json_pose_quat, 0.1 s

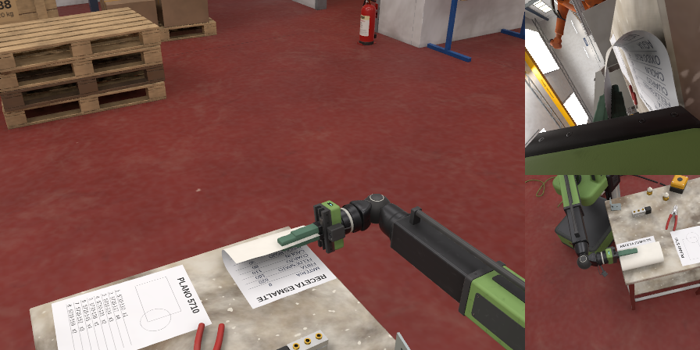R 362 708 862, -70 71 -5, -8 -15 -99, 2. Camera -572 418 1611, 81 29 -50, 32 -95 -3
{"arm": {"position": [0.362, 0.708, 0.862], "rotation": [0.613, -0.691, -0.221, 0.312], "gripper": 0.002}}

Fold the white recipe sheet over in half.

{"arm": {"position": [0.322, 0.668, 0.839], "rotation": [0.581, -0.720, -0.234, 0.299], "gripper": 0.000}}
